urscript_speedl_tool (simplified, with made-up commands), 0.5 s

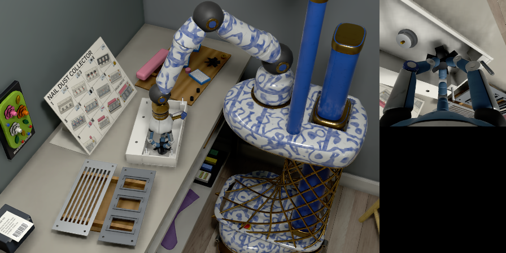R -123 1409 1316, -2 100 0, -13 0 -99, 15, tips 0 -15 145, 13 8 145, -14 8 145. Base. Camera 1462, -1 71 71, 100 1 0

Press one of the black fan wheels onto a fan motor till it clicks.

speedl(in_tool([-0.001, 0.000, -0.008, 0.00, 0.00, 0.00]), a=5)
rq_move(203)
set_thumb([0.000, -0.051, 0.020])
set_index([0.058, 0.034, 0.029])
set_middle([-0.058, 0.033, 0.030])
set_base([0.000, 0.000, 0.000])
